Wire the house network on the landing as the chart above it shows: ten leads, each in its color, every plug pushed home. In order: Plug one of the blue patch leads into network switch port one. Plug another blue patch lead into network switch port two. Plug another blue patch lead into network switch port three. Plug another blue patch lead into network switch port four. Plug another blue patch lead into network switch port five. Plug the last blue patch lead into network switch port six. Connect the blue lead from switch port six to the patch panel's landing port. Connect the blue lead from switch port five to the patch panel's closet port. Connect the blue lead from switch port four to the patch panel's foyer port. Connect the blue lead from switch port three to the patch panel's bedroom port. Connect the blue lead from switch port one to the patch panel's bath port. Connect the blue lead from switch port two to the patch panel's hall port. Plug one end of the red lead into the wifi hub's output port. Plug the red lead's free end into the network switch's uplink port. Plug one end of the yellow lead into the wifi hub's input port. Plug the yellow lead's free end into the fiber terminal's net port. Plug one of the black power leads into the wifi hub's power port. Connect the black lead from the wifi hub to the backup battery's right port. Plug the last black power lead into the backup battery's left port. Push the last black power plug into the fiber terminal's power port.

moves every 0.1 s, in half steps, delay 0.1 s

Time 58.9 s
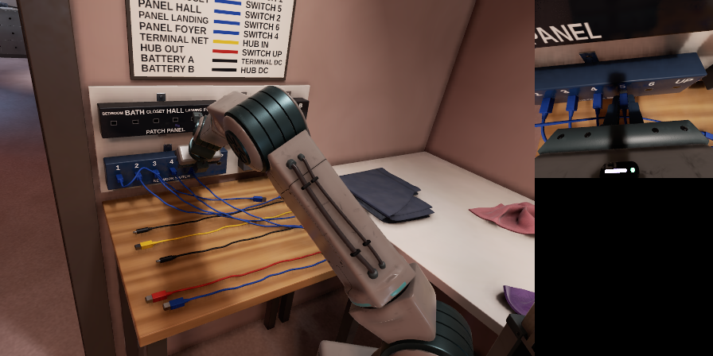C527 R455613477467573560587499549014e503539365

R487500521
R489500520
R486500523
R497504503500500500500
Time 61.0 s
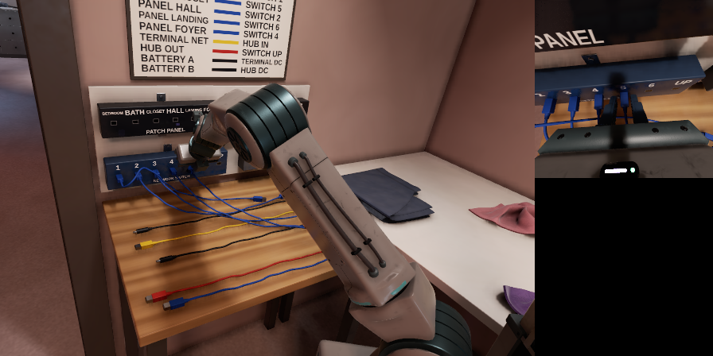C527 R456611476466572560587499550024e504538365

R533474416497476501500
R535498396494464498500
R531520384493452496500
R529532377494446494500e597452499
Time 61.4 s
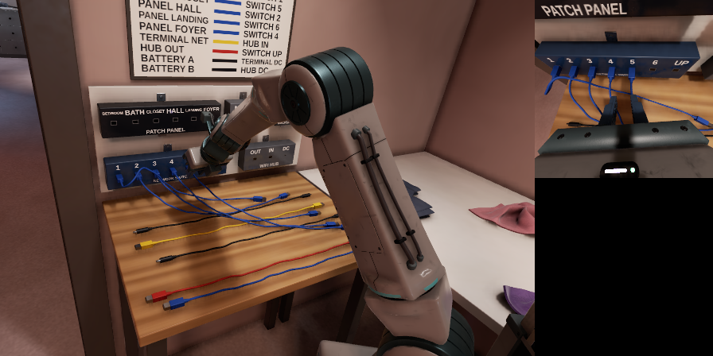C527 R462609458455573552575500566024e521523360

R531532376494444494500e577464492
R530534373494444494500e561474489
R531534377495446496500
R530534375497446497500
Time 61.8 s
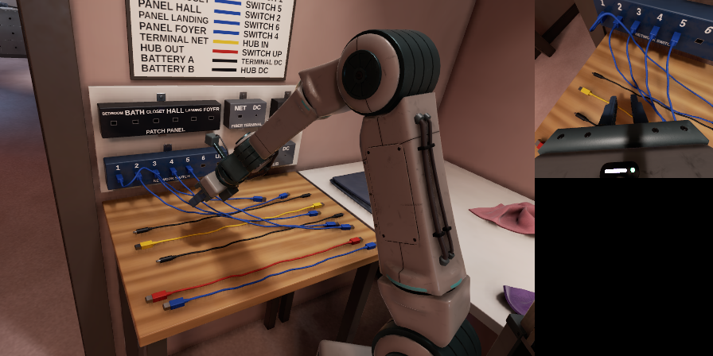C527 R469615432442577529544500590024e539515359

R530532373498446499500
R532532374499446504500
R531534376498446506500
R526534380498446506500
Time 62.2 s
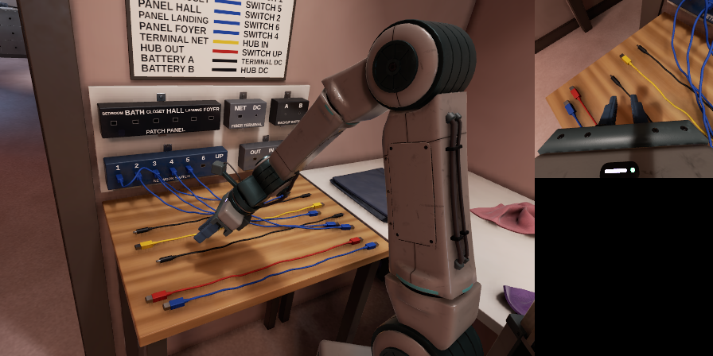C527 R475622406435576505507499600024e546512355

R516532385497448508500
R502530401497452508500
R485530419498458506500
R468528439496464505500
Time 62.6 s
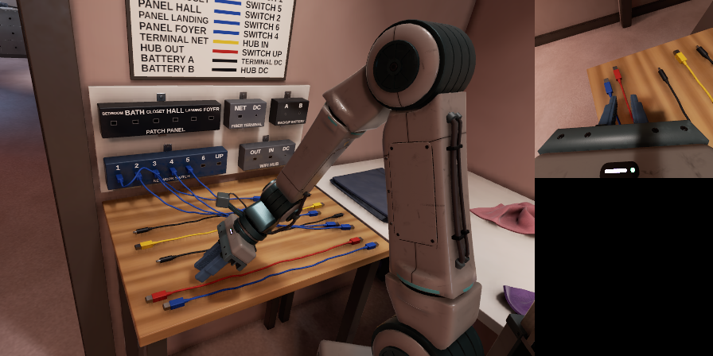C527 R478628383434573481472499596024e546512356

R459524452496470505500
R465516471497480503500
R479508487499490502500
hold
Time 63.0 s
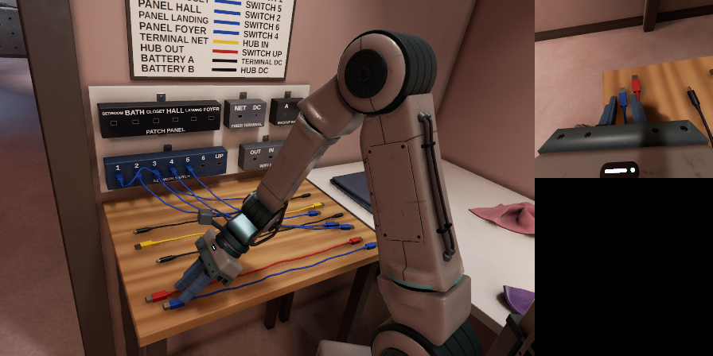C527 R471633375437571468454500589024e539515361

hold
R500500500
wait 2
R496506499500498500500
R494512498500496500500
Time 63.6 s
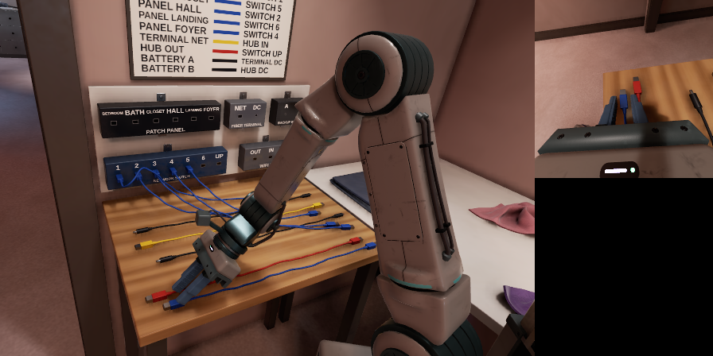C527 R470633374437571467454500589024e539516362

R494514498
R497514497
R499512497
R500512500
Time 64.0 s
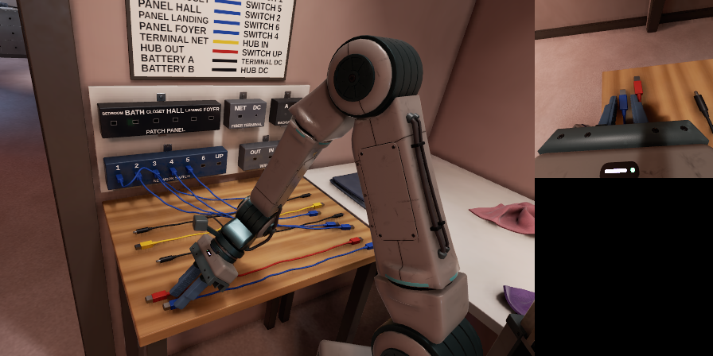C527 R469636374438571466452500588024e537517364

hold
R502504501500500500476
hold
hold
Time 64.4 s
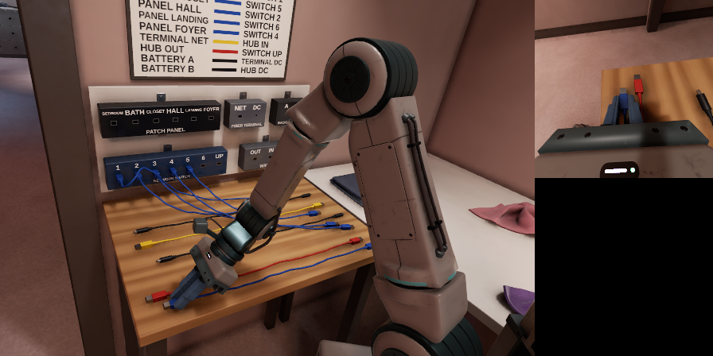C527 R469637374438570466452500588014e536518365

hold
R500498500
R506480500500504500500
R513458504500512500500
R521434520501524498500
R524426542501534498500
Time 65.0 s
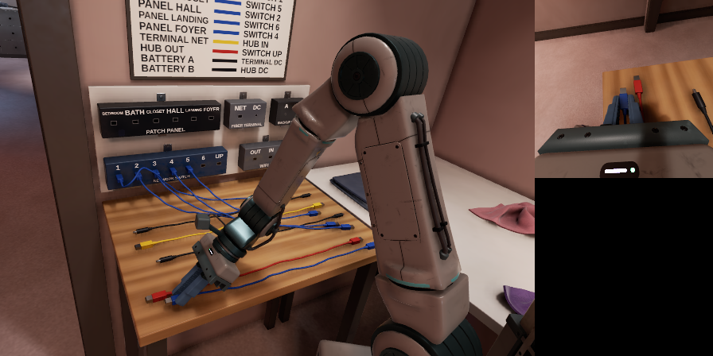C527 R470633374436570469456500590014e539516361

R523440575501544496500
R521462606501552496500
R517478624499554496500
R518482628499554496500
